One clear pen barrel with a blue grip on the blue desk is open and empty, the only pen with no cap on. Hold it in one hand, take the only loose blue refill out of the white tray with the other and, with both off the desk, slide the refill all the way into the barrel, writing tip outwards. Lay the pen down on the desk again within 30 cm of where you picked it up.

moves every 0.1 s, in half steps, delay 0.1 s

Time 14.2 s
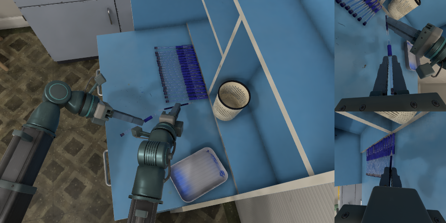C566 R515671329529557577503580440004e492636256 L487668315586551492538427444008e427636295

hold
R499496496
hold
R500496498
hold
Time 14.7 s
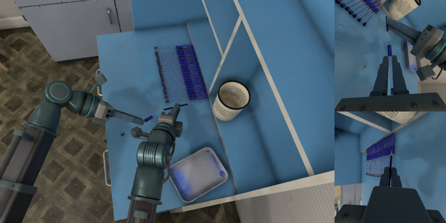C566 R515671328529556577503580440004e492636255 L487668315586551492538427444008e427636295

L498496499
hold
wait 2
R499498494500500498500
R498498490
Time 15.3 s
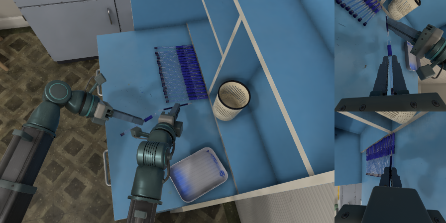C566 R515671328529557577503580440004e492636255 L487668315586551492538427444008e427636295

R498498490499500496500
R498498492
hold
R500496498500500500500
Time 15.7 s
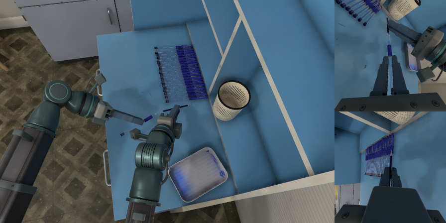C566 R515671327530557576505579439004e491636254 L487668315586551492538427444008e427636295

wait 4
R498496499
R497496497500498498500
R495496497
R497496497
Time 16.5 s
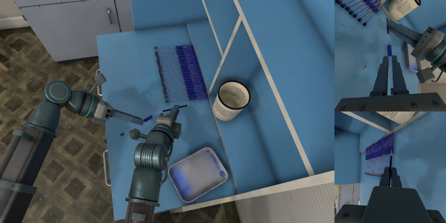C566 R514671327530557577506579439004e491636254 L487668315586551492538427444008e427636295

R497496497
R497496497
R497496497
R497498497
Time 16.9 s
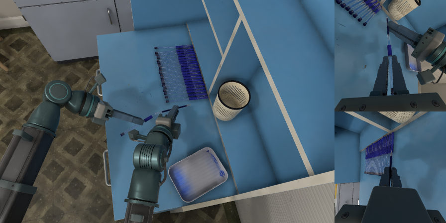C566 R514671327530557577506579439004e490636254 L487668315586551492538427444008e427636295

hold
R500496498
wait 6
R499498496
R499500494498498500500
hold
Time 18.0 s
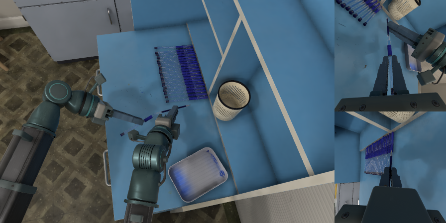C566 R514671326530557577506579439004e490636254 L487668315586551492538427444008e427636295

R501500496498500499500
R501500496497498497500
R500494500498492490500
R499490504498484484500
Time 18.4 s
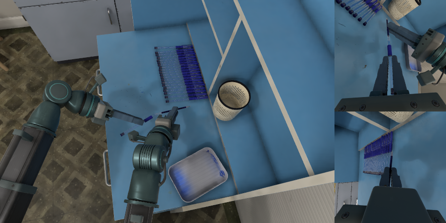C566 R514672326530558576508578438004e490636254 L487668315585551492538427444008e427636295

R498486507500482482500
R496486507500482482500
R495486505500484482500
R495486505500484482500
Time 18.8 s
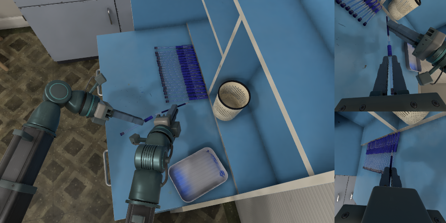C566 R513670328527555579526575439004e491636253 L487668315586551492538427444008e427636295

R493486506501486485500
R493488504501488487500
R494488501502492491500
R496490501
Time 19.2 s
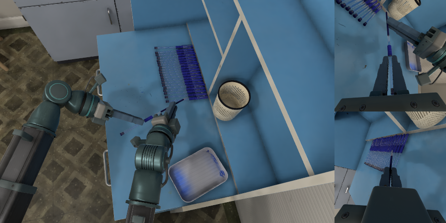C566 R512668329525552582539572442004e491636253 L487668315586551492538427444008e427636295

R498494499
hold
hold
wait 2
R497498495501502504500
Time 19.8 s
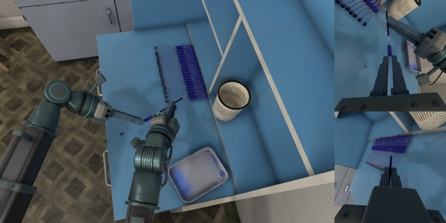C566 R511668329525551582540572443004e491636253 L487668315586551492538427444008e427636295

R492500492502506508500
R485500487
R479498482501502504500
R477498481
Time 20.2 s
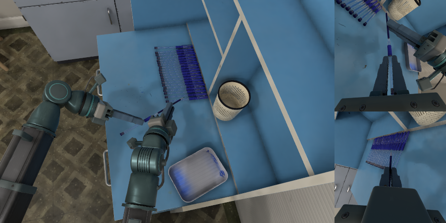C566 R508668327525552582536574443004e488636251 L487668315586551492538427444008e427636295

R475496481
R475496483
R475496483
R480496486
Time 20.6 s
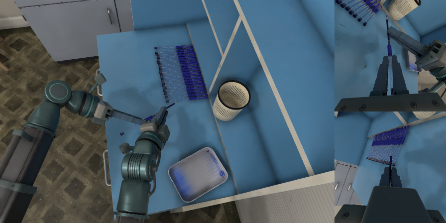C566 R503668323525552582535574443004e484636247 L487668315586551492538427444008e427636295

R487496489
R492496494
hold
hold
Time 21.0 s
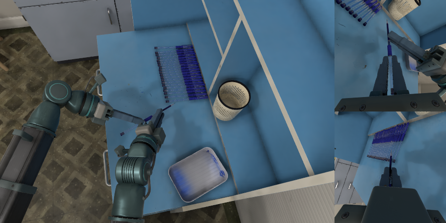C566 R501668322525551582536574443004e482636246 L487668315586551492538427444008e427636295

hold
hold
R500496498500500500512
hold
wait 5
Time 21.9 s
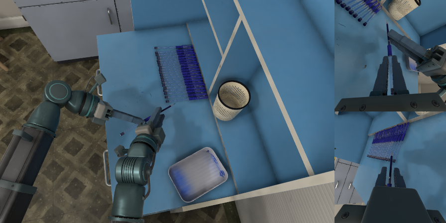C566 R501668322525551582536574443016e482636246 L487668315586551492538427444008e427636295

hold
R501498498
R509498502501496504500
R518500508502492510500
R529500518501488514500
R535502525502484516500
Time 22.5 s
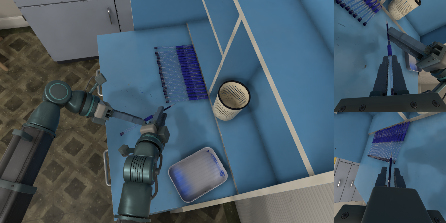C566 R505669324518552583534576445016e489636248 L487668315586551492538427444008e427636295

R537500526500482518500
R539500526500482518500
R537500526500480516500
R535498527499480515500
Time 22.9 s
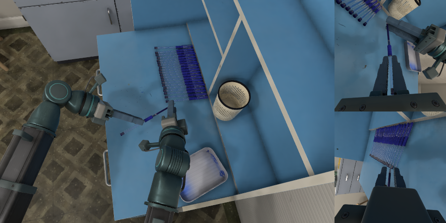C566 R513669330500554584531580449016e505636254 L487668315586551492538427444008e427636295

R530498522499484513500
R522498513498488509500
R510498506499494504500
hold
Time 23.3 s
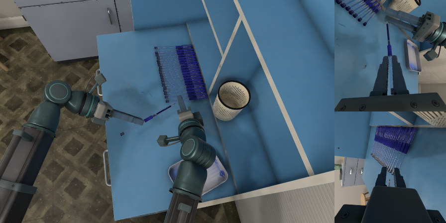C566 R517670334489554583530582451016e515636258 L487668315586551492538427444008e427636295

R500496498
hold
hold
hold
R500496498500500500484
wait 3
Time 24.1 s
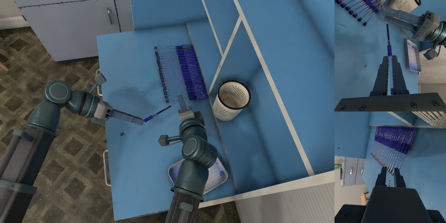C566 R517670334489554583530582451009e515636258 L487668315586551492538427444008e427636295

hold
hold
R498496499
R495494495502500500500
R492494494
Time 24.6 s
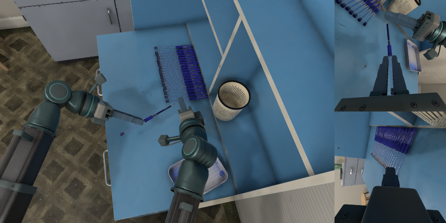C566 R517670334489554583530582451000e515636258 L487668315586551492538427444008e427636295

R490496492
R490496492
R490496492
R490496492
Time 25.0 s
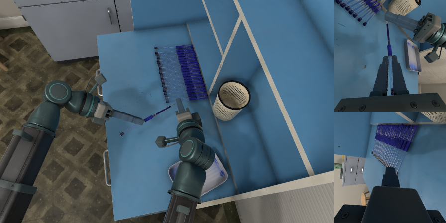C566 R515669333489553584530582452000e513636257 L487668315586551492538427444008e427636295

R490496492
R490496492
R490496492
R490496492
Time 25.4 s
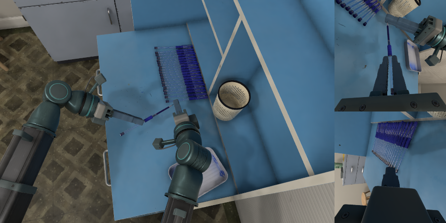C566 R513669332489553584530582452000e511636255 L487668315586551492538427444008e427636295

R490496492
R492496494
R492496494
R490496492
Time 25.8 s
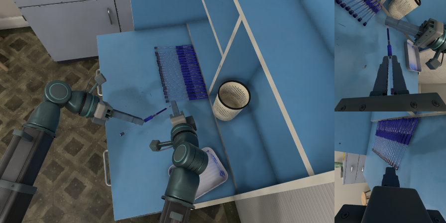C566 R511669330489553584530582452000e510636254 L487668315586551492538427444008e427636295

R490496492
R492496492
R492496492
R490496492
